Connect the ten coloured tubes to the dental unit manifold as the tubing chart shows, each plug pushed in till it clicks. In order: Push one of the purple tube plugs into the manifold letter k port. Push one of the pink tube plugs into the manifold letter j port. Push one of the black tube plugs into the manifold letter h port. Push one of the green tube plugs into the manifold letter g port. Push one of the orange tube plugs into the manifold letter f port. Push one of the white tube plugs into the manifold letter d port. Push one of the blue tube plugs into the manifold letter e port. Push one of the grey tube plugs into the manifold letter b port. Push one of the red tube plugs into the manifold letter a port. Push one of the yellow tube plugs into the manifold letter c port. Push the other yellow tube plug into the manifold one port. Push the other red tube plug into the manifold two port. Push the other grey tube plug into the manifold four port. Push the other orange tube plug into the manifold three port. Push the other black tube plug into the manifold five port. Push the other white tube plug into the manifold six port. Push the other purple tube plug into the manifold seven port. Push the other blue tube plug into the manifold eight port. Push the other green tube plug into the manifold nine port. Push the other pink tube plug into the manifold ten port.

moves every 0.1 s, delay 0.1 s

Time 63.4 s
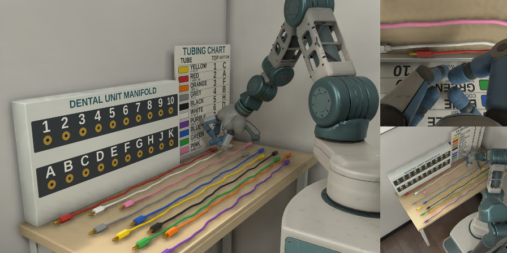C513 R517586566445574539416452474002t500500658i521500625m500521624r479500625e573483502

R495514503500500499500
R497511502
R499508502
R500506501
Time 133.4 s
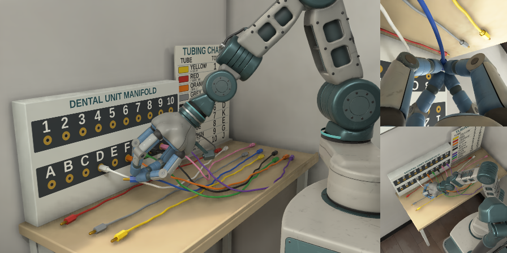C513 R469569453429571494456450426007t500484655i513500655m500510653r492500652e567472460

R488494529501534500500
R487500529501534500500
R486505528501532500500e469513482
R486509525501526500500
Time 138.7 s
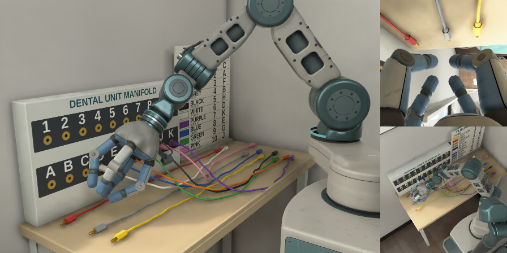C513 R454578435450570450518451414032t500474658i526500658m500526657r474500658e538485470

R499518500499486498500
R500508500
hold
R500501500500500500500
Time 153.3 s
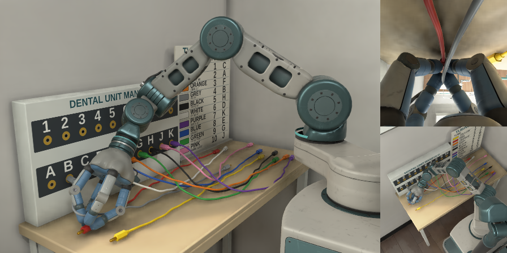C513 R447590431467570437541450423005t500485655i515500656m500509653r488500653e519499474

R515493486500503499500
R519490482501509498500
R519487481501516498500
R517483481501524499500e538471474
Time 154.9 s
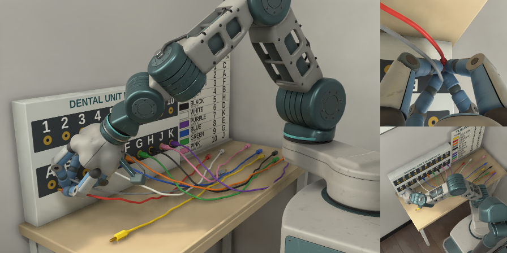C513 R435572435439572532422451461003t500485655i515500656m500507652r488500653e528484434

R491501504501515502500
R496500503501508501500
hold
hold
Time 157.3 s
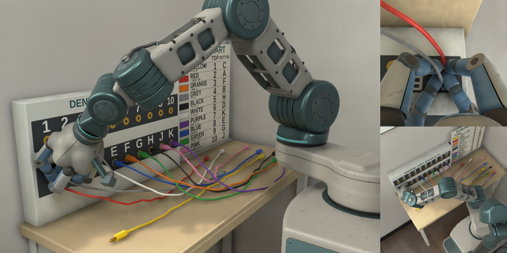C513 R428572441441569542419449470003t500485655i515500656m500507651r488500653e520489431

R494499509508501512500
hold
hold
R497499505t500520489i469500478m500479485r525500483
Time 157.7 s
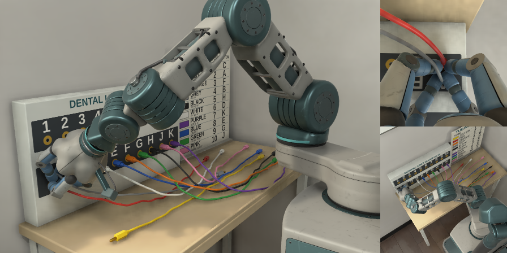C513 R428572441435561546424444467003t500485655i514500656m500507651r489500653e520491428

R500500501t500514492i477500485m500486491r517500489
R501500500t500502499i494500496m500502501r502500499
R502500499500500500500t500494502i506500501m500514506r491500504
R502501499495500494500t500492502i508500501m500516506r489500504
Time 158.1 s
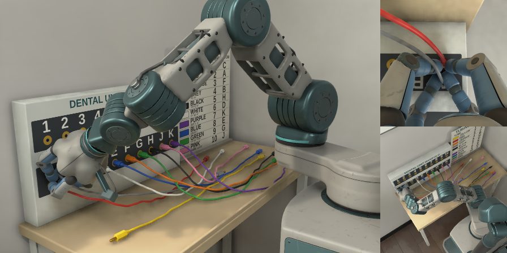C513 R428572441435560547424443467006t500485655i517500657m500510653r487500654e520491428

R504503498491500488500t500495502i499500501m500507505r496500504
R506505495493500490500t500495502m500499502
R506505495i501500500r499500502
R504504496t500502500i494500497m500494497r502500499
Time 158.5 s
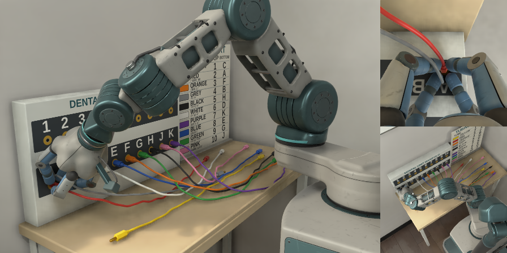C513 R431574440443570542418450472016t500481656i518500658m500517658r486500656e521489431

Rt500505498i491500495m500492495r505500497
R499501501t500505498i490500496m500492495r506500497
R498500502
R497499504t500501500i497500499m500498500r502500500
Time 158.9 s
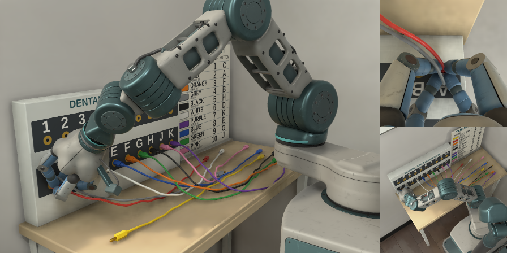C513 R431574439443570542418450472008t500484655i514500655m500511654r488500655e521489431

R495499506m500499500
R493498508
R492499508t500502499i495500498m500498499r502500499
R493499508t500504498i494500497m500497498r503500498
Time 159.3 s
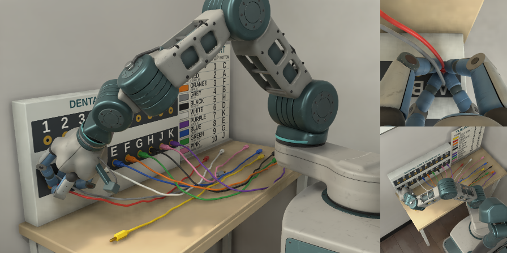C513 R429574440443571541418450472010t500483656i515500656m500511655r488500655e520489431

R495499507i493500497m500496498
R496500507t500503499i495500498m500498499r502500499
R496500507
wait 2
R497500504t500502499i496500498m500500499r500500499
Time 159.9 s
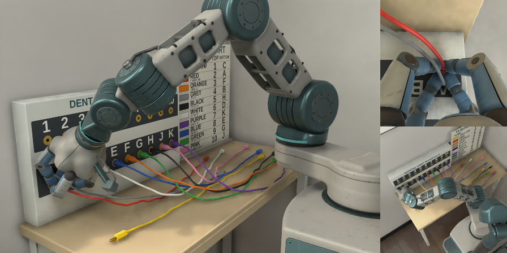C513 R429574441443571541418450472010t500483656i515500656m500511655r488500655e520489432

R498500501t500498500i501500500m500506501r495500501
R500500500t500494501i508500501m500512503r488500503
R501500500t500492501i510500501m500513503r487500503
R502500499t500492502i510500502r487500503
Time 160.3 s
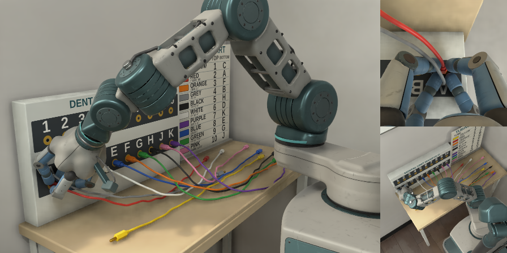C513 R429574441443571541418450472022t500480656i521500657m500521657r483500655e520489431

R504499498t500492502i505500501r488500503
R506497497t500493502i501500500r489500503
R508494495500499500500r490500503
R515490491500493500500t500496501
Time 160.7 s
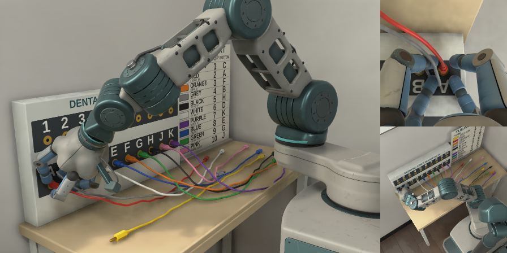C513 R432572439442571541418450472033t500473658i526500657m500525658r474500657e522488431

R523487489500487500500
R529486488500477500500
R533488488500469500500t500503499i497500499m500496499r505500498
R536492489500464500500t500508497i491500497m500491496r513500495
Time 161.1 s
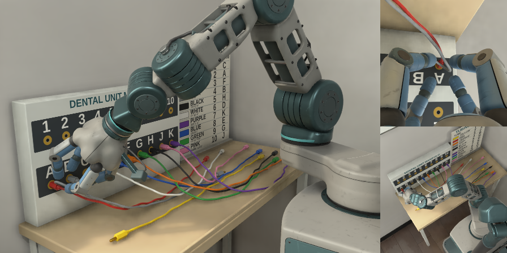C513 R442567433432570522431450448034t500472658i525500657m500525657r470500659e538479440

R537496491499462499500t500503499i497500499m500497499r506500498
R537503493499461499500i503500501m500503501r500500501
R536510495499460499500t500498501r497500502
R531518496499460499500t500499501
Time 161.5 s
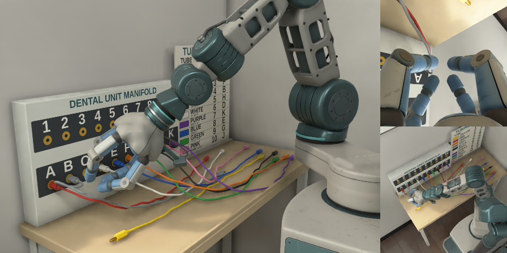C513 R458568429431571484468450419030t500475657i524500657m500524657r475500657e554473455

R525524498499461499500
R516529500499463500500e474522528
R509528501498467500500
R505522502498475500500
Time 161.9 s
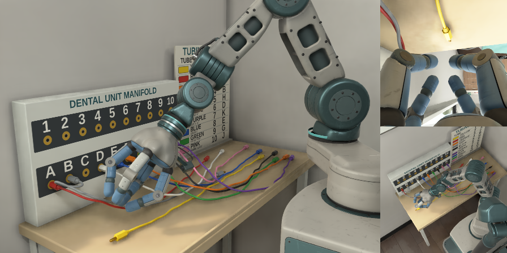C513 R466579427448571452512450414031t500475658i525500657m500525657r475500658e546480465

R501515502499483500500
R499508501
hold
hold
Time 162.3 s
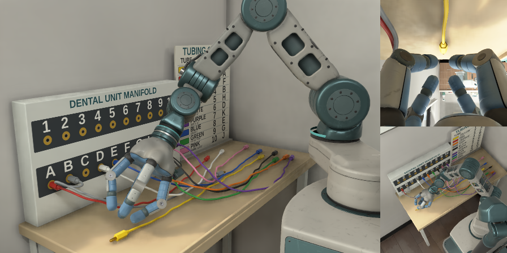C513 R466583428456570444525450417031t500475658i525500657m500525657r475500658e540484469

hold
R500500500
hold
hold
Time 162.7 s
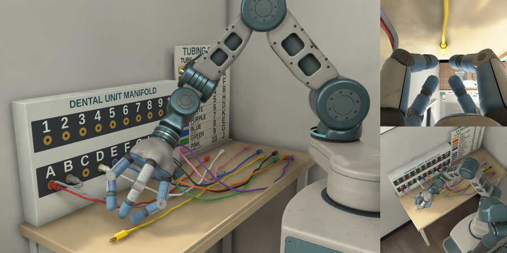C513 R466583428456570444524450417031t500475658i525500657m500525657r475500658e540484469

hold
hold
hold
hold
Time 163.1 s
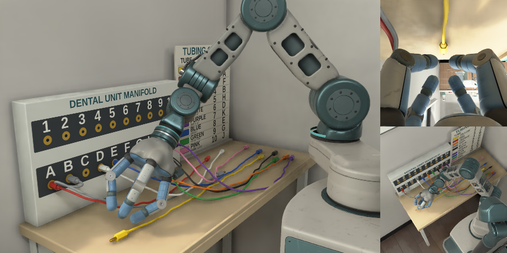C513 R466583428456570444524450417031t500475658i525500657m500525657r475500658e540484469

hold
hold
hold
hold
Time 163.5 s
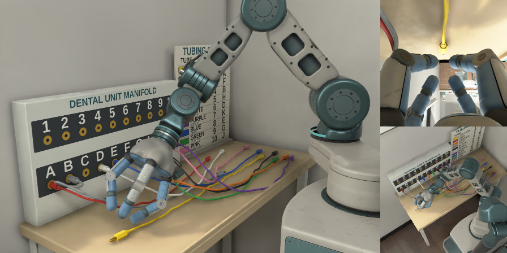C513 R466583428456570444524450417031t500475658i525500657m500525657r475500658e540484469

hold
hold
R498509497
R496517495
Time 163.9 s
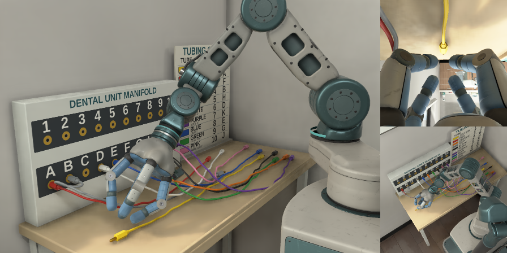C513 R466584427456570444524450417031t500475658i525500657m500525657r475500658e539485469

R496518495
R497514496t500505500i496500500m500495500r505500500
R499510498
R499506499t500505500i496500500m500495500r506500500
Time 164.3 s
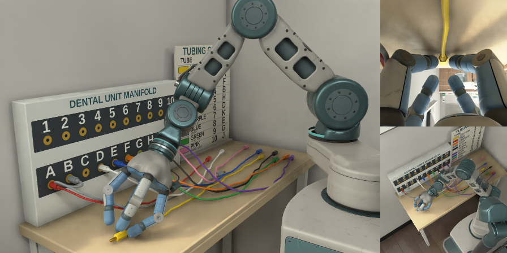C513 R465591426456570444524450417025t500478658i523500657m500522657r478500658e534489469

R500504499t500504500i496500500m500496500r505500500
R500503499t500504498i494500498m500494497r507500497
Rt500513493i481500490m500481490r520500489
R500503500t500520488i471500482m500471482r529500481
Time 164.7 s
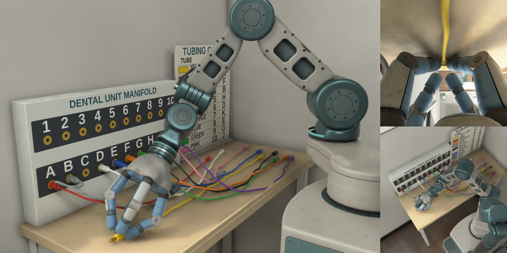C513 R465592426456570444524450417012t500482656i518500656m500513654r488500654e533489468

Rt500518490i473500484m500478486r521500486
Rt500519490i471500482m500479486r521500486
R499498500t500521488i469500479m500477483r523500483
R500495500m500476483
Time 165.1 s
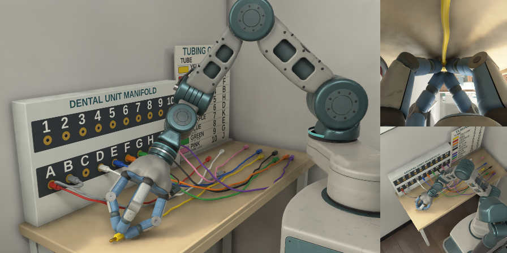C513 R465592426456570444524450417006t500484655i517500655m500509653r492500652e533489469

R500491499500504500500t500519490i471500482m500479486r521500486
R501488500500510500500t500513493i479500488m500486492r513500492
R500481501500518500500t500508497i486500494m500493497r506500497
R498474504501526499500t500508496i486500493
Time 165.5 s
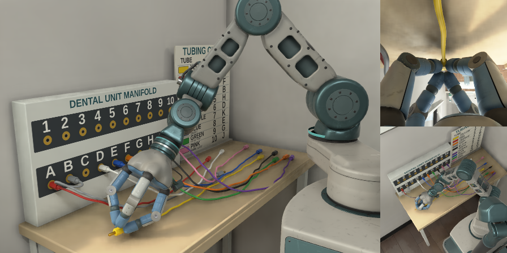C513 R465586426449570451512450415007t500484656i517500656m500510653r491500653e539484465

R496469508501532499500t500511494i482500490m500489493r511500493
R494469513501535500500t500514493i478500487m500485491r515500491
R490472519501536501500t500516491i474500484m500482488r518500488
R486475523501537501500t500518490i471500482m500479486r520500486
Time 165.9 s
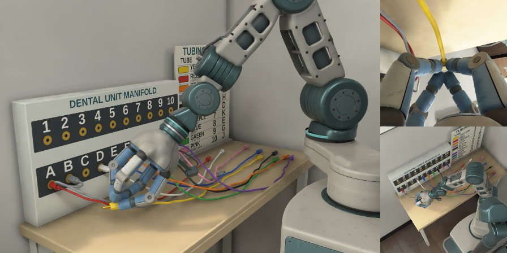C513 R462574432432571480471450418006t500485656i517500656m500510653r491500653e552474456

R483481526500537500500t500519488i468500479m500476483r523500483
R481487528500537500500t500520488i467500478m500475482r524500482
R480494529501537501500e479510478
R480500529501536501500
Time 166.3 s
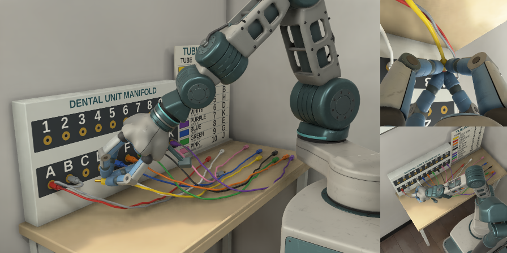C513 R454569445432571516434450444004t500486655i517500656m500509653r492500653e549475449

R481505527501532500500
R482508523501525500500
R486509517501516500500
R492507511501508500500
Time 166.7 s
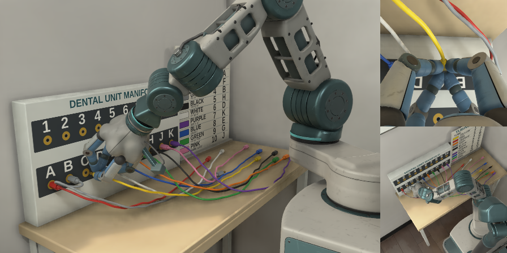C513 R448571455442571539419450470004t500486655i517500656m500509653r492500653e537480443

R497503506t500517490i471500481m500478485r521500485
R499501501t500512494i478500487m500486491r514500491
Rt500507497i486500493m500493496r507500496
hold
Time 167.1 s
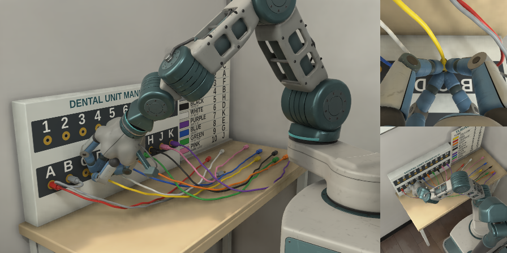C513 R447572456443571541418450472006t500485656i517500656m500510653r491500653e535481442

Ri485500492
Rm500491495
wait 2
R498500503
R495500506
R494500507
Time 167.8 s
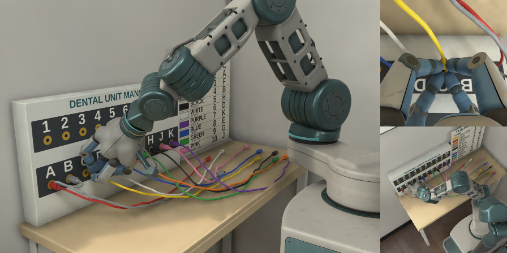C513 R446572457443571541418450472006t500485656i517500657m500510654r491500653e534482443

R496500504
R496500503
R495500503
R495499504
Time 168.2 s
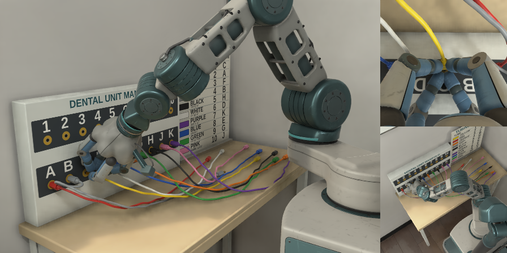C513 R444572459443571541418450472006t500485656i517500657m500510654r491500653e533482443

R495498503
R494498505t500511494i481500489m500488493r512500493
R493499507t500513493i477500487m500484491r515500491
R492500508t500515491i476500485m500481488r518500488
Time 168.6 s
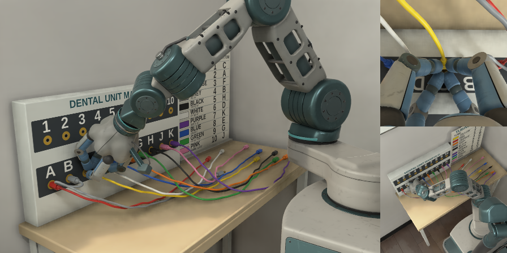C513 R442572460443571541418450472006t500486656i515500656m500510654r491500653e532482444

R491499508501500502500t500517490i474500483m500478485r521500486
R492500508505500508500t500519488i471500480m500476482r524500483
R495500506509501514500t500520488i469500479m500475481r525500482
R497499504508501512500
